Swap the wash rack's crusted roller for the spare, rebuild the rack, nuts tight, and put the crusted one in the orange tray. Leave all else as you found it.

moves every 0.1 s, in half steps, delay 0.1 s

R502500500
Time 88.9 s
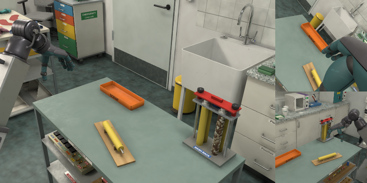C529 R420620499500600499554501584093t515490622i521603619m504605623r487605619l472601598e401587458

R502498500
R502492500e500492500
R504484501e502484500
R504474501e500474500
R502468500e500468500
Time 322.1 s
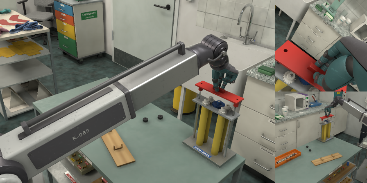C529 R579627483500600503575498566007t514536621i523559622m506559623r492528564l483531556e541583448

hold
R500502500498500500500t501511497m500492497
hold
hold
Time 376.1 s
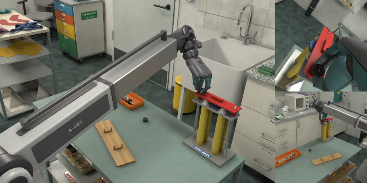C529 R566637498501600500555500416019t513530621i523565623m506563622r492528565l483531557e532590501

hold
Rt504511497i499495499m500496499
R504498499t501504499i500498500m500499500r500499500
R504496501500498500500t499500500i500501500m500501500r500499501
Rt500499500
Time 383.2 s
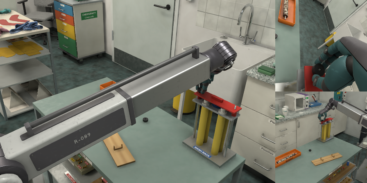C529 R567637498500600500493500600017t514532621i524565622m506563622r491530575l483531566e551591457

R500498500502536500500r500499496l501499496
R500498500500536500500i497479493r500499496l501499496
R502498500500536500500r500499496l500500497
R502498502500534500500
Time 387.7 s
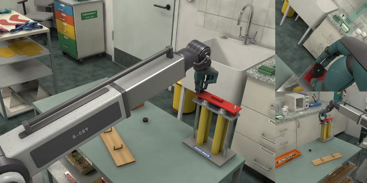C529 R566637498500600501561499579034t515523621i524572623m506572623r491531576l482531568e533591459

Rr500500502l500501502
Rr500500502l500501502
hold
hold
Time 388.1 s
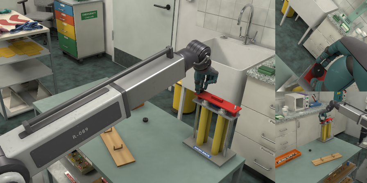C529 R566637498500600501561499579034t515523621i524572623m506572623r492531578l482532570e533591459

hold
hold
hold
hold
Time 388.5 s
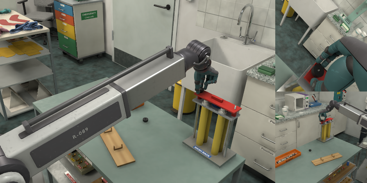C529 R566637498500600501561499579034t515523621i524571623m506572623r492532579l482532570e533591459

hold
Ri500498500m500499500
R502502498t500504500i500495500m500495500
R502502500t500508501i500491500m500492500
R502502500500502500500t500511500i500495500m500490500
Rt500509500i500494499m500495500
Rt500501500i500498500m500500499
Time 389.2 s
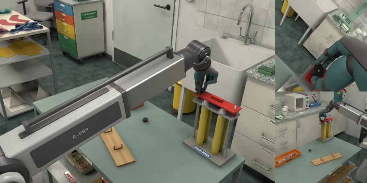C529 R567637499500600501562499579021t515528623i524565623m506564623r492532579l482532570e533591459

R502500498500504502500t502516494i498490498m500493496r500499497l501500499
R502500498500516500500t504530486i497483496m499484493r500499496l501499496
R502500498500530500500t505534483i497480494m499482492r500499496l502499496
R502500498500536500500t505528487i498485496m499487495r500499496l502499496
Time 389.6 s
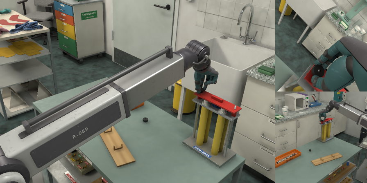C529 R566637499500600500570500571018t513530622i524563623m506563622r492531575l482531567e531591461

R502500498500536500500r500499496l502500496
R502500498500536500500t508530486i496484495m500486494r500499496l501499496
R502500498500536500500t510533484i496482495m500484493r500499496l501499496
R502498498500536500500t511535481i496481493m499482491r500499496l500499496
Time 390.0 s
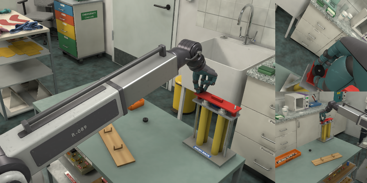C529 R566637499500600500585500553017t510530621i524562623m507563622r492530572l484531563e526591465

R502498498500536500500t512536480i496481493r500499496
R503500497500538500500t513534483i496482494m498483492r500499496l500500498
R503498497500538500500t514534482m500483492r500499496l501501498
R503498497500536500500t514535481i497480493r500500496
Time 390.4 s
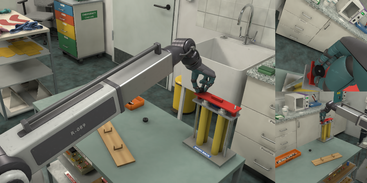C529 R566637499500600501596500528017t510531621i523563623m504563622r492528568l483530559e523591471

R502500498500536500500
R502498498500528502500
R502498498500518502500
R502500498500514500500t514535482i496481494r500500497
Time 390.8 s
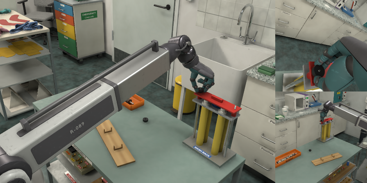C529 R567637498500600501600500506017t510531621i524562623m507563622r492528566l484531557e522591475

R502500498500512500500
R502498498500512500500
R502500498500514500500t515534482i498481494
R502500498500514502500t516533483i498482494
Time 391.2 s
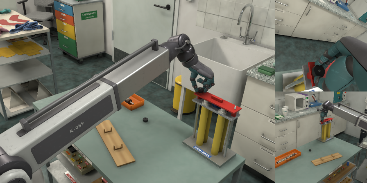C529 R567637498501600501600499498017t510530621i523562623m507563622r492528565l484531557e522591478

R502500498500514502500t516532484m498484493
R502500498500514500500t516531485i496484495m498485493
R502500498500514500500t517532484
R502500498500514500500t517533483i496483495m499484493
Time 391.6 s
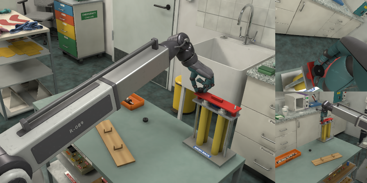C529 R567637498500600501599500488017t510530621i525562623m506563622r492528565l484531557e522591480

R502500498500514500500i496482494m499484492
R502500500500512502500
R502500500500514502500t517531484i496483494m500486493
R502500498500514500500
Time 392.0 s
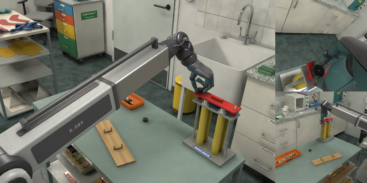C529 R567637498500600500598500479017t511530621i524562623m505563622r492528565l484531557e522591482

R502500498500498500500t517532483
hold
hold
hold
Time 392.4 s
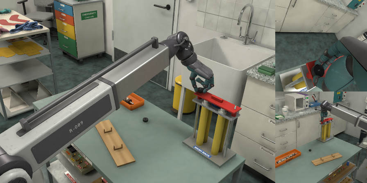C529 R567637498500600500598500480018t512530621i523563623m506563622r492528565l484531557e522591482

hold
Rt514525489i498486496m499489495l501500500
Rt505509498i499495499m500496499r500500499l500500501
Rt500499500i500501500m500501500r500500501l500500501
Rr500500501l500500501
Rt501500500i500501500m500501500r500500499
R502498498t502500500i500501500r500500499
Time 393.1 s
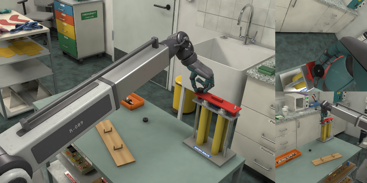C529 R567637498500600500598500480022t511528622i524565623m506565622r493528565l483531557e522591482

R502490498t502498500i500503500m500503500
R500480498500498500500t503493499i500507500m500508500r500500503l500500503
R498468500500492500500t504491499i500509500m500510500r499501506l499500505
R493462503500484500500t503494500m500507500l500499507
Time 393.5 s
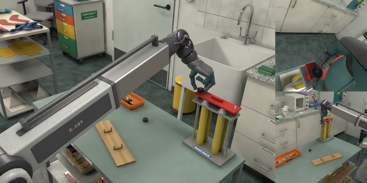C529 R566634498500600500598500482034t514522621i524571623m506572622r492528568l483531559e522588482

R474470515500474500500t501498501i500503500m500502500l499501508
R455486527500466500500t500501501r500501503l500501505
R438506539500462500500r500501503l500501504
R426522545500460500500r500501503
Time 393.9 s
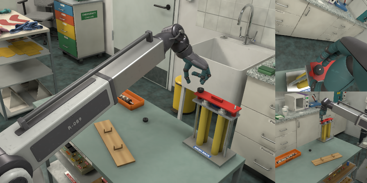C529 R558630504500600500600500505039t515520622i524574623m506574622r492530574l482531566e514585481

R419538550502462500500r499501503l500501502
R419550550502464500500r499501503l500501502
R419562550500464502500l500501502
R424568548500466502500l500501502
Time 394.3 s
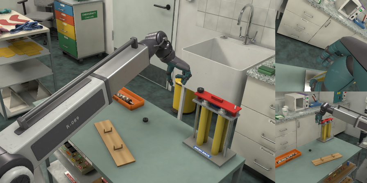C529 R540640516500600500595500533038t515521622i524574623m506574622r491531578l482532568e501594484

R429574544502468502500
R433578542502468500500l500500502
R437584541502466500500
R443588536500464500500
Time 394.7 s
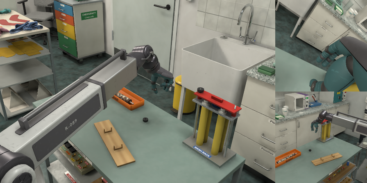C529 R524660527500600500582500557038t515521622i524574623m506574622r491531578l482532570e491608487

R447594533500464502500
R455598529502464502500
R466598525502462500500
R473596519502462500500
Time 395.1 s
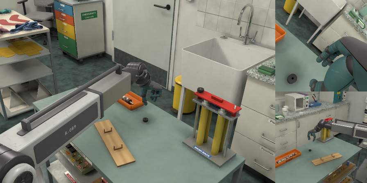C529 R514680533501600500563500578038t515521622i524574623m506574622r491531578l481532570e487626488

R483586511500466502500
R493574505500470502500
R500548502502482500500
R502526498
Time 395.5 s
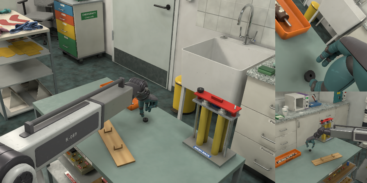C529 R512693535500600500548500588038t515521622i524574623m506574622r491531578l481532570e490638488

R502510498
R502502498
hold
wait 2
R503508497
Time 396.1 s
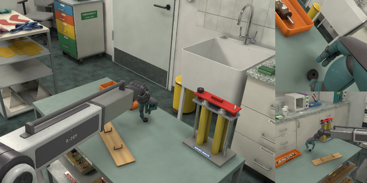C529 R512694535500600500548500588038t515521622i524574623m506574622r491531578l481532570e490640488

R505518495
R505526495
R503528497
R502522498
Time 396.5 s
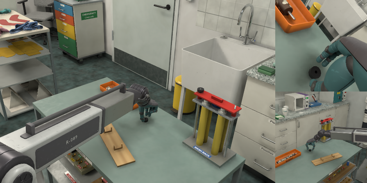C529 R513699534500600500548500588038t515521622i524574623m506574622r491531578l481532570e490644487

R502512498
hold
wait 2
Rt500504500i500497500m500498500
Rt500505500i500495500m500496500
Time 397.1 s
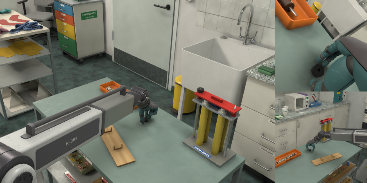C529 R513701534500600500548500588035t515522622i524573623m506573622r491531578l481532570e490645487

Rt500505500
Rt500505500i500495500m500496500
Rt500504500i500495500m500496500
Rt500504500i500495500m500496500
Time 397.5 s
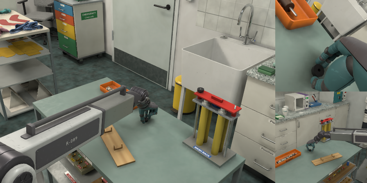C529 R513701534500600500548500588025t515527622i524567623m506568622r491531578l481532570e490645487

Rt500504500i500495500m500496501
Rt500499500i500499500m500496501
Rt500499500m500495500
Rt500505498i499496499m500499499
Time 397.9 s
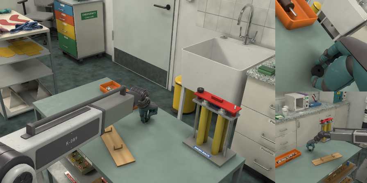C529 R513700534500600500548500588023t515527622i524566623m506564624r491531578l481532570e490645487

Rt501513497i499493499m500498498r501499496l501500498
Rt501512497i499494499l502499496
R502498500500498500500t502513496m500496498r500499496
R502488500i499492498m500495498r500499496l502500496
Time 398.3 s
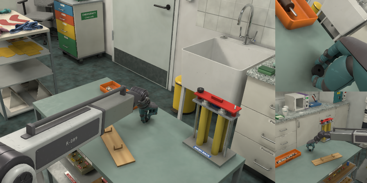C529 R513700534500600500548500588020t515530622i524565623m506565622r492530575l483531566e490645487

R502476498r500499496l502500496
R500474498r500499496
R500478498m500495498r500499496l501499496
R502486498t502512496r500499496l500499496
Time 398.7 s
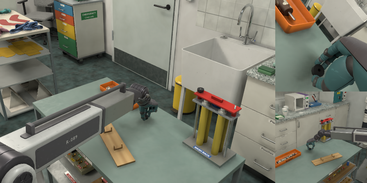C529 R513695534500600500548500588020t515530622i524565623m506564622r492529571l484531561e490641487

R502494498r500499496
Rt502513496i499492498r500499496l500500498
Rm500495498r500499496l500501498
R502498498t502514496i498491498m500494498r500500496
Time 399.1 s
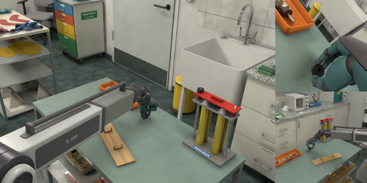C529 R513695534500600500548500588020t515530622i524565623m507564622r492528567l483531558e490641487

R503488497500498500500
R505472489500496500500r500500497
R513444470500492502500m499494498r500501497
R521420451500488502500
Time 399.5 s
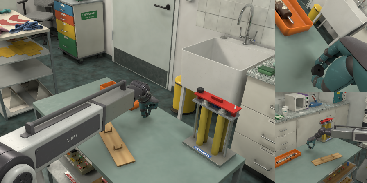C529 R514689531500600500545500589020t515530622i524565623m506564622r492528565l483531557e492635484

R530410441500486500500t503515495i499490498
R536410438498488500500
R545414438498490500500
R550418440500492502500
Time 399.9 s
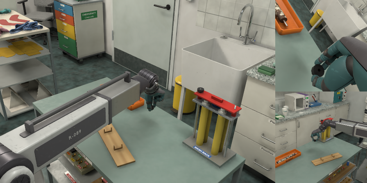C529 R520670519500600500537500593019t516530622i524565623m506564622r492529564l483531557e498619472

R555422438500492502500
R559422437500492500500
R565426437498494500500
R569430438498494500500
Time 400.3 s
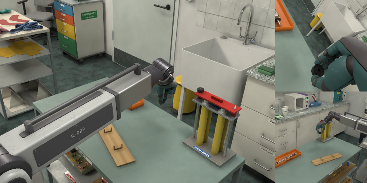C529 R532653505500600500531500595019t516530622i524564623m506564622r492529564l483531557e510605460

R573436440500492502500
R577442441500492502500
R583446441500494500500
R585448441498494500500
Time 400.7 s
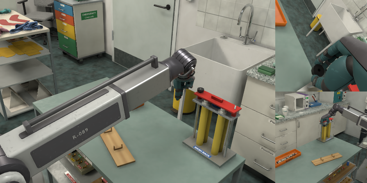C529 R548640492500600500526500597019t516530622i524564623m506564622r492529564l483531557e525594450

R587454442498492500500t501515495
R593456443500492500500
R594462445500492500500
R596468448500492500500
